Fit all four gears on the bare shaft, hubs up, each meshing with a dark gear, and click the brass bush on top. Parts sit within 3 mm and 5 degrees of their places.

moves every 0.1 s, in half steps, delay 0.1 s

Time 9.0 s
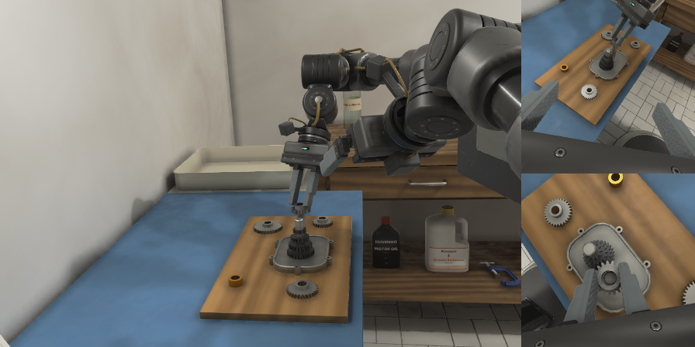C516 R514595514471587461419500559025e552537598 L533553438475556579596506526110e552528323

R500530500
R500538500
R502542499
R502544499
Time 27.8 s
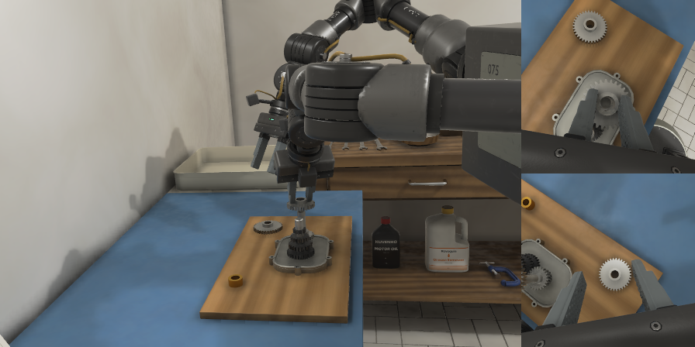C516 R496584549460587471441500581054e570491598 L515591515493585552599500513025e524525419

hold
hold
hold
L501502502
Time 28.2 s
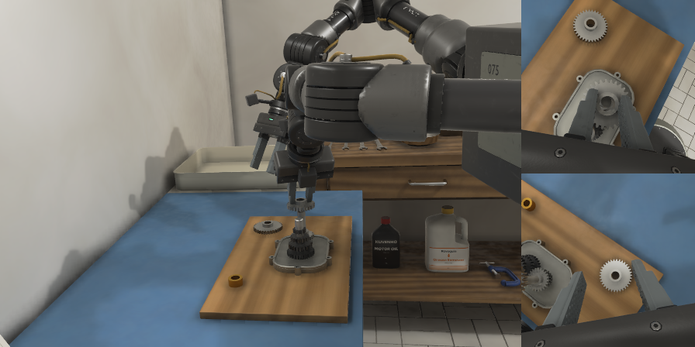C516 R496584549460587471441500581054e570491598 L515591515493585552599500513025e524525419

L500504504
L500506504500498500500
L501506502
hold
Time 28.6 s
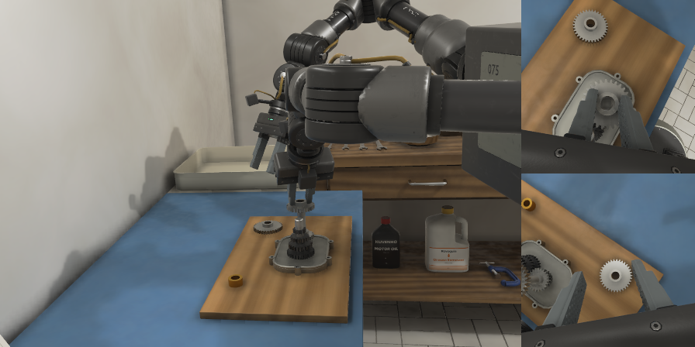C516 R496584549460587471441500581054e570491598 L515593516493585551599500514025e525526419

hold
hold
L499500498
L499504498
L500508500
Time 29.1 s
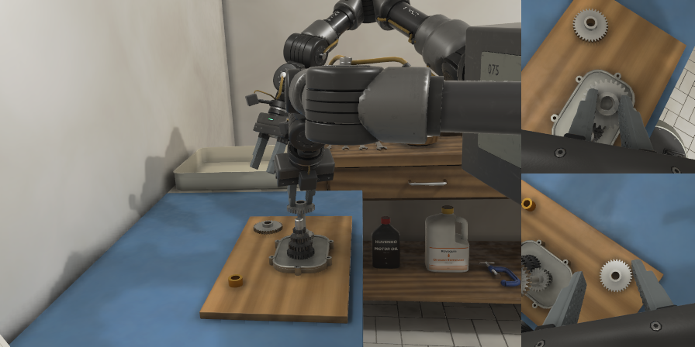C516 R496584549460587471441500581054e570491598 L515593516493585551599500514025e525526419

L500512500
L502524499
L499536498
L499540498
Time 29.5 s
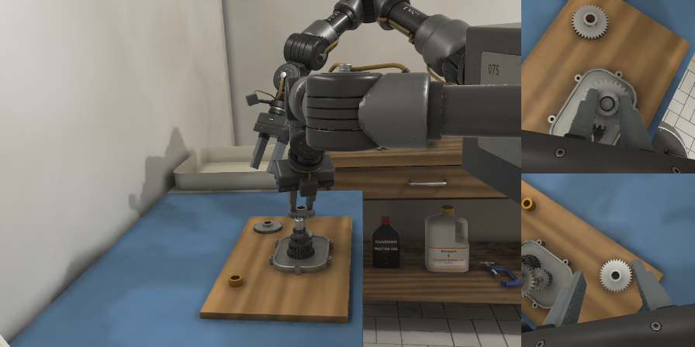C516 R496584550460587471441500581054e570491598 L515599516493585552599500514025e525530420

L499536498
L499532498
L499522498
hold
